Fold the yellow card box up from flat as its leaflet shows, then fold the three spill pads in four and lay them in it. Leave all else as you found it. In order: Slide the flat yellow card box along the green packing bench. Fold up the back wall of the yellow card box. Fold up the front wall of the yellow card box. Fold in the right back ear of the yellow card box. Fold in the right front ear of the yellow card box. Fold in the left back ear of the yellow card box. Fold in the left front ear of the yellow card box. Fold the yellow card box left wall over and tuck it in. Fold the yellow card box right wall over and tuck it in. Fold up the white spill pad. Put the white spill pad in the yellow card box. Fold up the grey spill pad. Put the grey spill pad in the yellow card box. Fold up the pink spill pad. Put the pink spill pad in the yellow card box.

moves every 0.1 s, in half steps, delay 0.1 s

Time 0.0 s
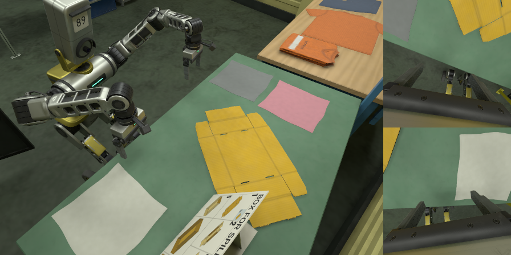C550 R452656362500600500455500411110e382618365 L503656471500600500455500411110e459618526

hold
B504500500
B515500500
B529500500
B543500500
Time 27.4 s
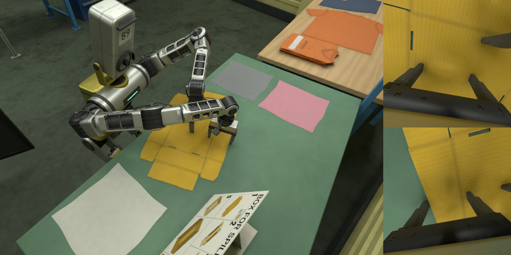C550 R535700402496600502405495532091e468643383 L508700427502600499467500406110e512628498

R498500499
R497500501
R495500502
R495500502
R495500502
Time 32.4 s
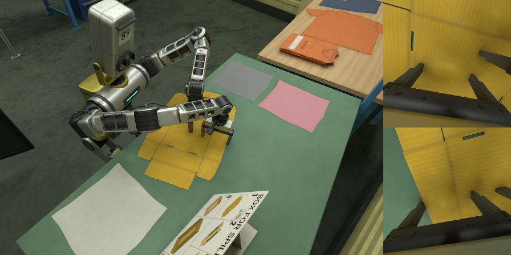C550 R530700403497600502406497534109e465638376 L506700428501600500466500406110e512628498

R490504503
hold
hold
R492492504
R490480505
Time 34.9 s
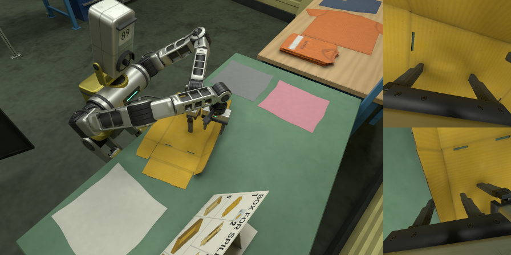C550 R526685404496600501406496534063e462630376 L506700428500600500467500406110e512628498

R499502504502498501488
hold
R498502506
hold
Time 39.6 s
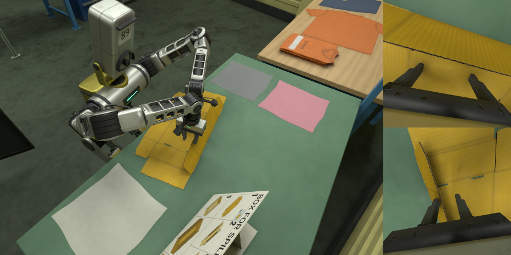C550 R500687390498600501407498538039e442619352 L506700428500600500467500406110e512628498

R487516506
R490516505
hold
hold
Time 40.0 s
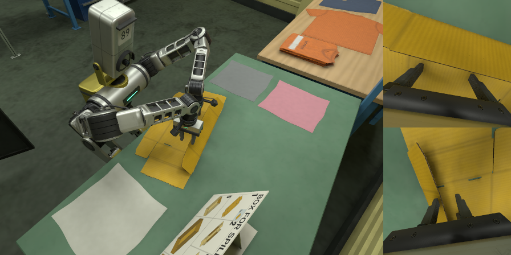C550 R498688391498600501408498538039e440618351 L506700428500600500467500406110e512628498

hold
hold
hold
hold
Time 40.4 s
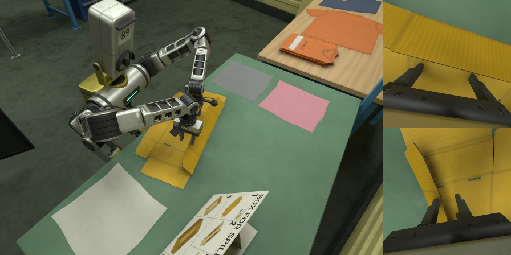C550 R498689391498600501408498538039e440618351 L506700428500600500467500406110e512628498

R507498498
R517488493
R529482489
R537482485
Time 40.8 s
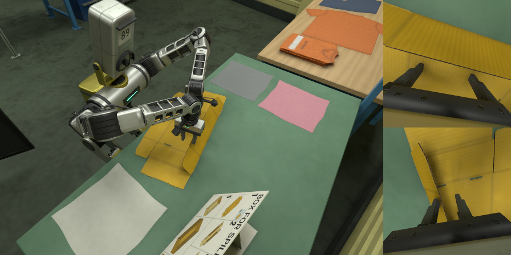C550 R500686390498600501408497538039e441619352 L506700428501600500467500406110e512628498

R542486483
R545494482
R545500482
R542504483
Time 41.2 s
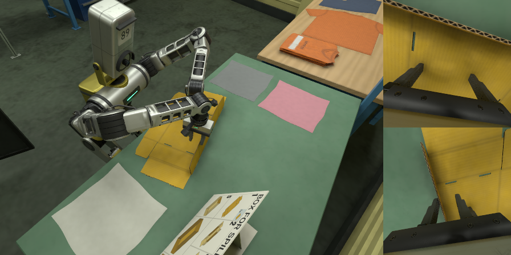C550 R508684387497600501408497538039e445621354 L506700428501600500467500406110e512628498

R527506490
R512504496
hold
hold
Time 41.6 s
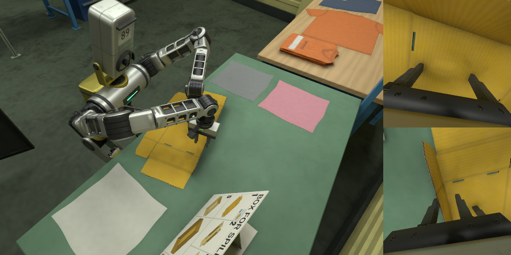C550 R513684385497600501407497538039e449624356 L506700428501600500467500406110e512628498

hold
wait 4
R507508498500500500511
R514514496500500500531
R517520495e508506507
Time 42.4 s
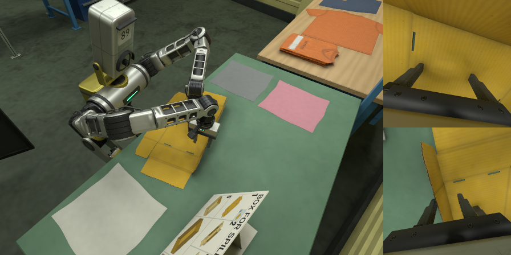C550 R513685385497600501407497538064e449624356 L506700428501600500467500406110e512628498

R515522495500500500520
R513526494
R513528494500500500510
R515528495
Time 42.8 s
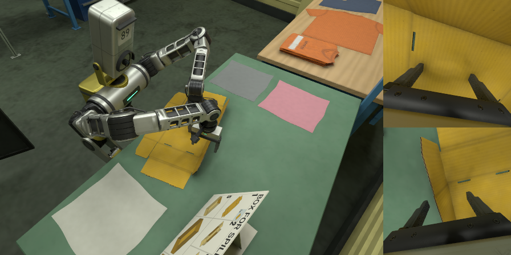C550 R516689384497600501407497538100e451626357 L506700428501600500467500406110e512628498

R514524496
R507516498
hold
R503502499
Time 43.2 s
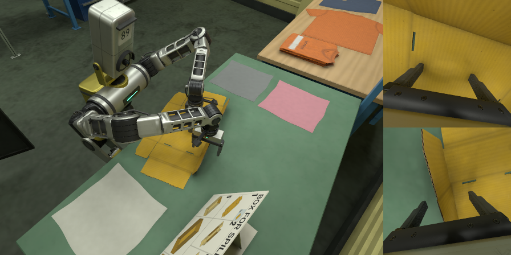C550 R518693383497600501407497538100e453628357 L506700428501600500467500406110e512628498

hold
R501500498502500501480
R492488497
R485474495499500502460
R479466495499500502478
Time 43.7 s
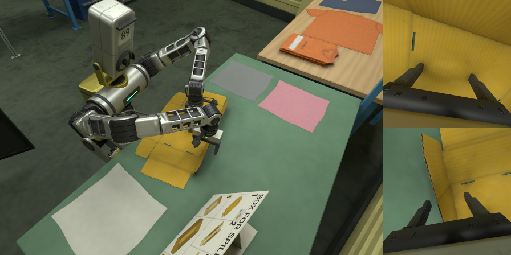C550 R516691383497600502407497538065e452628356 L506700428500600500467500406110e512628498

R478470496500500500484
R475478500
R473486505
R467492510
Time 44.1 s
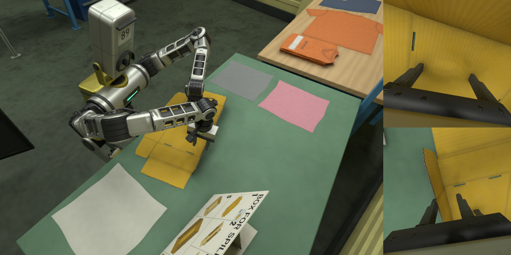C550 R511685382498600501407497538044e447624354 L506700428500600500467500406110e512628498

R463500515
R460506516e475482491
R462512516
R465518515
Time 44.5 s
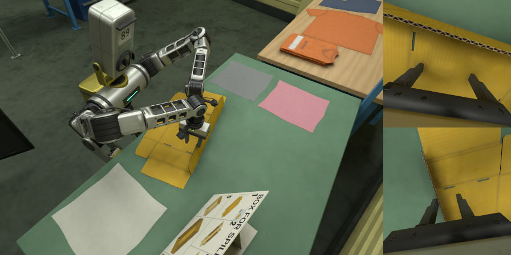C550 R503685385498600501407498538044e442620351 L506700428500600500467500406110e512628498

R467522514
R474524512
R480526508
R485526507
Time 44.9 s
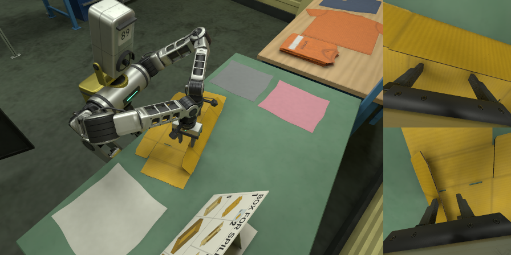C550 R497689388498600501408498538044e439619349 L506700428501600500467500406110e512628498

R485528507
R485532505
R485532505
R488530504
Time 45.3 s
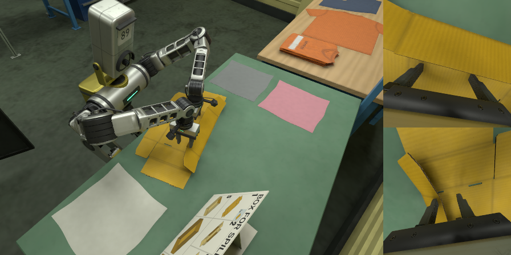C550 R495691389501600500408501538045e438618348 L506700428501600500467500406110e512628498

R490528505
hold
hold
hold
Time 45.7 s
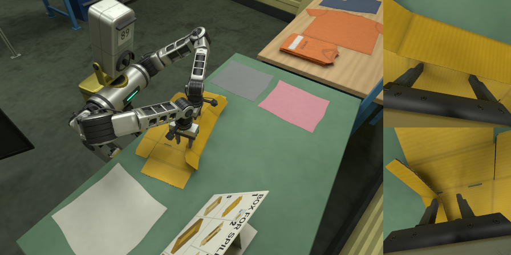C550 R495692389501600500408501538045e437619348 L506700428501600500467500406110e512628498

hold
hold
hold
hold
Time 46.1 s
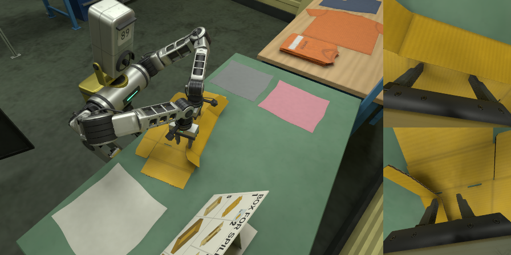C550 R494692389500600500408500538044e438619348 L506700428501600500467500406110e512628498

hold
hold
hold
hold
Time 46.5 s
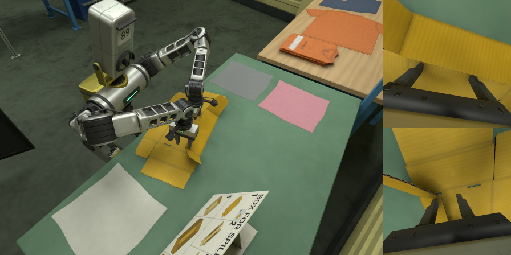C550 R494692389500600501408500538044e438619348 L506700428501600500467500406110e512628498

hold
hold
R497514501
R497518501
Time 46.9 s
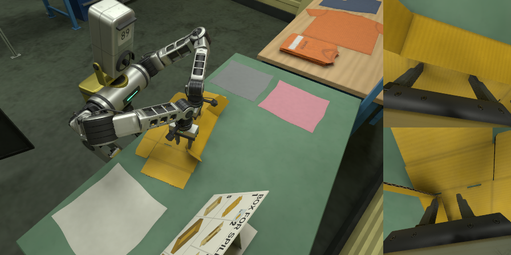C550 R494693389499600501408499538044e438619348 L506700428501600500467500406110e512628498

R495522502
R495526502
R495526502
R495526502
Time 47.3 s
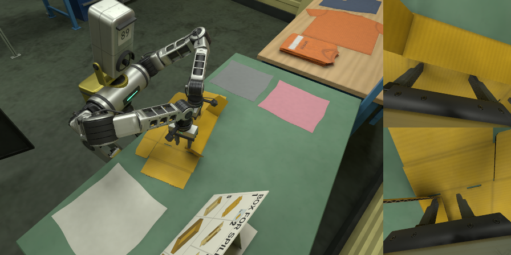C550 R493694389499600501408499538044e438619348 L506700428501600500467500406110e512628498

R497526501
R497524501
R497524501 L504526501
R503502499501500503500
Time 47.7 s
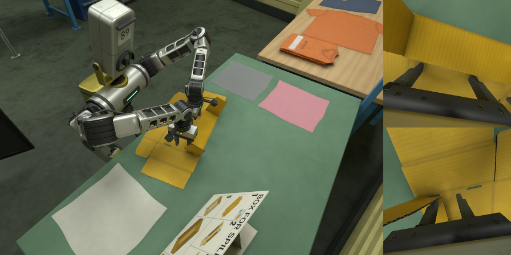C550 R493695389500600501408500538044e438620348 L506700428501600500467500406110e512628498

hold
R500506500
hold
hold
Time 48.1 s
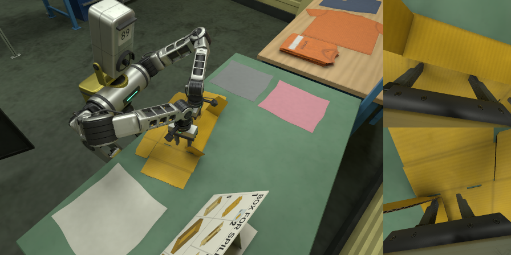C550 R493694389500600501408500538044e438619348 L506700428501600500467500406110e512628498

hold
R504498501502500511500
R513488500503500516500
R523480495
R531476490
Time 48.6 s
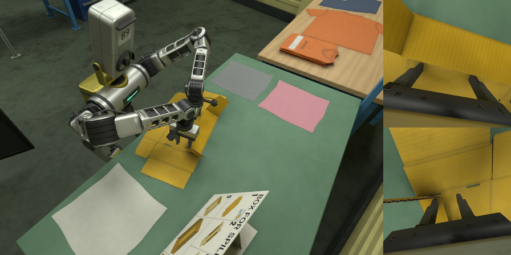C550 R494692389495600501408495538044e440620349 L506700428501600500467500406110e512628498

R537476485
R541480485
R544486484
R546492482499500502512
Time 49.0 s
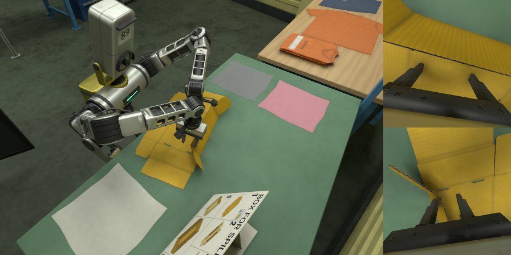C550 R501687387494600502408493538044e442621351 L506700428501600500467500406110e512628498

R547500487
R549504492500500500514
R543504498
R532504501
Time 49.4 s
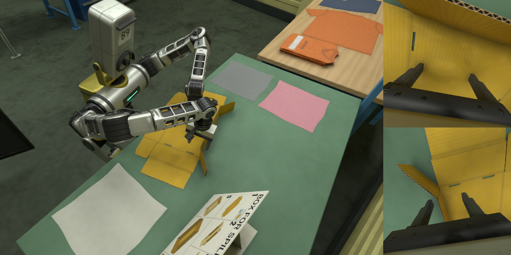C550 R511686384493600502408493538070e449625355 L506700428501600500467500406110e512628498

R517504500
hold
hold
hold
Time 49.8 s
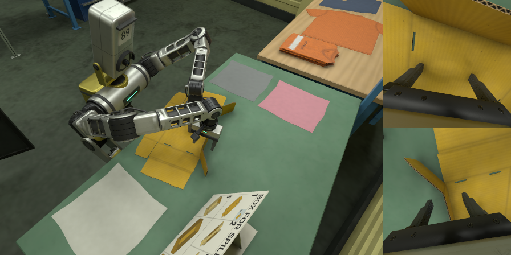C550 R514686384493600502408493538070e451626357 L506700428501600500467500406110e512628498

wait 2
R504502499
hold
R504502499
hold
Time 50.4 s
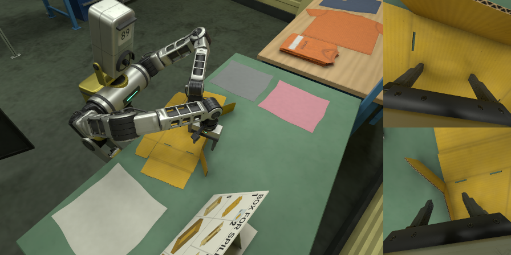C550 R515686384493600502408493538070e451626357 L506700428501600500467500406110e512628498

hold
R504470499
R500442500500500500507e489474513
R472452501499500497500e468462493
R442484501498500495511
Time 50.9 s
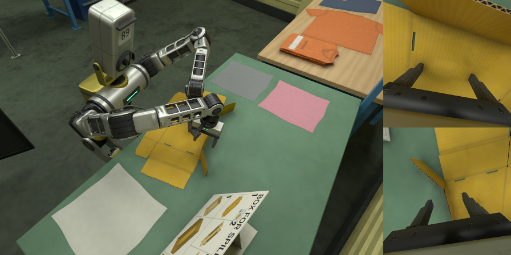C550 R515680384494600502408493538071e451624359 L506700428501600500467500406110e512628498

R430502507
R428506517499500497505
R428510523
R427512525501500498504e454478481
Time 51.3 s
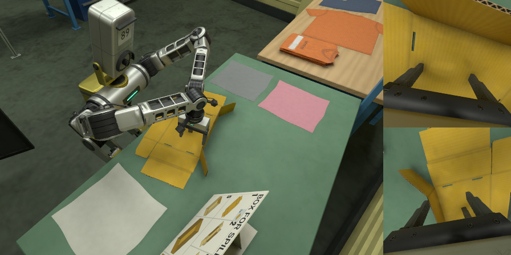C550 R501678386497600500408497538087e440617352 L506700428500600500467500406110e512628498

R429514528
R431516528500500500504
R432518529498500499500
R434520532
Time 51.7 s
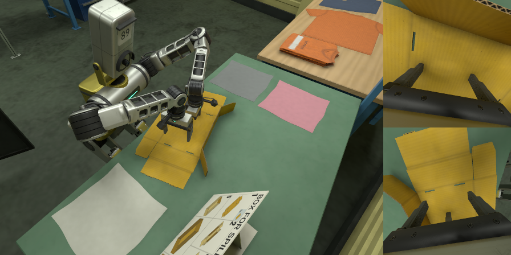C550 R485680392499600500408499538095e430613348 L506700428501600500467500406110e512628498

R433522534500500500500e475484500
R437524535500500500500e477484505
R441526541501500498500e488484515
R450526550
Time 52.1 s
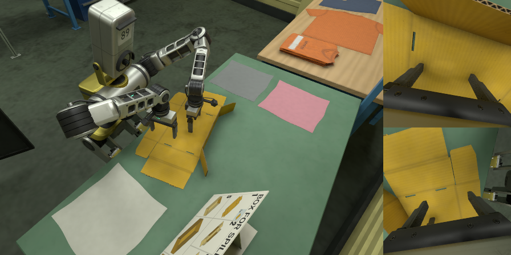C550 R470685399500600499408501538095e425610348 L506700428501600500467500406110e512628498

R462530559500500500500
R474536561498500499500
R495546557
R512552551
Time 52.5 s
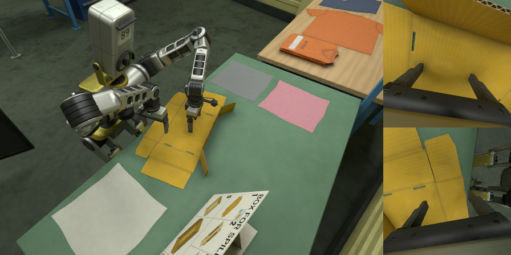C550 R461691411502600498408502538095e428606355 L506700428501600500467500406110e512628498

R515546529
R510530508
R505514498
R503506499
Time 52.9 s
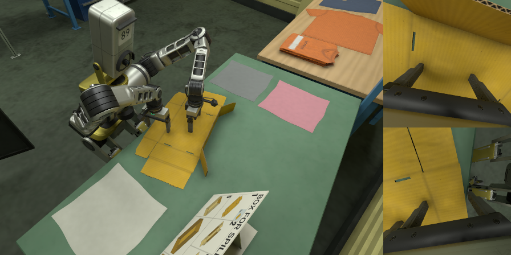C550 R463700418502600498408502538095e437607363 L506700428501600500467500406110e512628498

hold
hold
R507504498e499498502
R512504496
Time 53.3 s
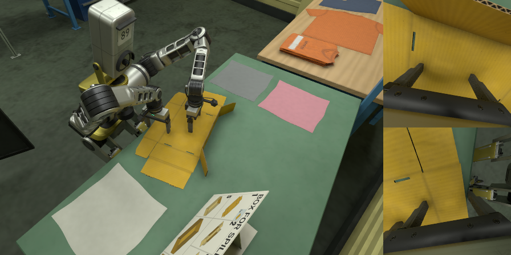C550 R463700418502600498408503538095e437607363 L506700428501600500467500406110e512628498

R515504495
R513504494
hold
hold
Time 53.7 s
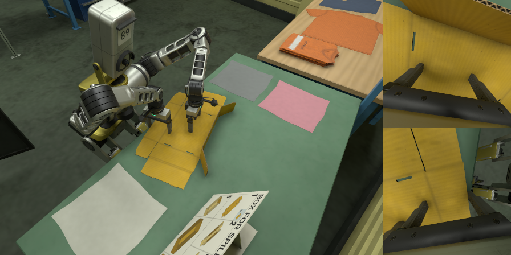C550 R464700417502600498408502538096e437607363 L506700428501600500467500406110e512628498

hold
R503504499499500497500
R498502499498500493500
R498504499
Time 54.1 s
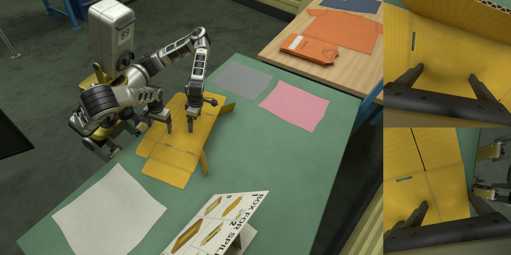C550 R464700417503600498408504538095e437607363 L506700428501600500467500406110e512628498

R500508500
R503510499
R505510498
R510508495
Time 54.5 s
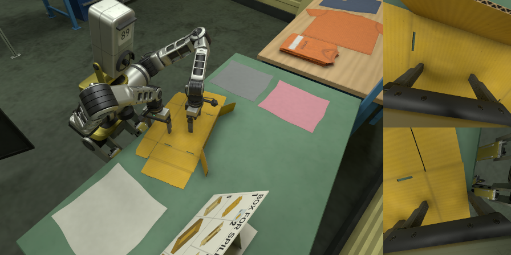C550 R464700417504600498408504538095e436606364 L506700428501600500467500406110e512628498

R512508496
hold
R510506495498500495500
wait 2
R513494494
